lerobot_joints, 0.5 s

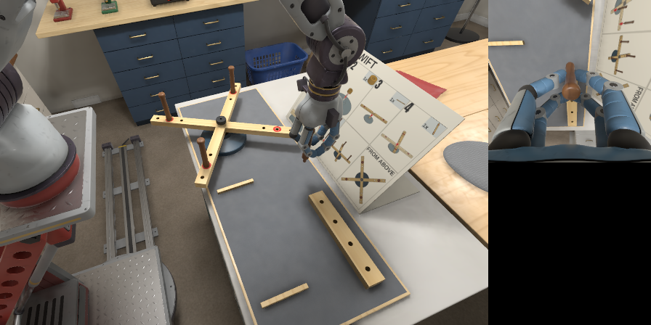R joints 11 44 97 0 39 -11, 732 -112 155, 0 0 -100, 100 1 0, 9, tips 19 -11 146, 18 14 146, -18 7 144, -18 -4 143. Torso joints 591. Base. Camera 448 -479 608, 20 63 -75, 94 -35 -4
{"j1.pos": 10.9, "j2.pos": 43.6, "j3.pos": 97.0, "j4.pos": 0.0, "j5.pos": 39.4, "j6.pos": -11.4, "grip.pos": 7, "thumb_x.pos": 18.9, "thumb_y.pos": -10.7, "thumb_z.pos": 146.4, "index_x.pos": 18.4, "index_y.pos": 14.3, "index_z.pos": 146.3, "middle_x.pos": -18.4, "middle_y.pos": 6.6, "middle_z.pos": 143.8, "ring_x.pos": -18.4, "ring_y.pos": -4.2, "ring_z.pos": 143.5, "t1.pos": 590.6, "forward.pos": 0.0, "left.pos": 0.0, "turn_left.pos": 0.0}

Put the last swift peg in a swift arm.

{"j1.pos": 0.3, "j2.pos": 41.0, "j3.pos": 100.1, "j4.pos": 0.3, "j5.pos": 39.0, "j6.pos": -1.1, "grip.pos": 0, "thumb_x.pos": 18.9, "thumb_y.pos": 5.1, "thumb_z.pos": 139.2, "index_x.pos": 18.4, "index_y.pos": -9.5, "index_z.pos": 135.3, "middle_x.pos": -18.4, "middle_y.pos": -8.6, "middle_z.pos": 135.7, "ring_x.pos": -18.4, "ring_y.pos": 11.2, "ring_z.pos": 135.5, "t1.pos": 590.6, "forward.pos": 0.0, "left.pos": 0.1, "turn_left.pos": 0.0}
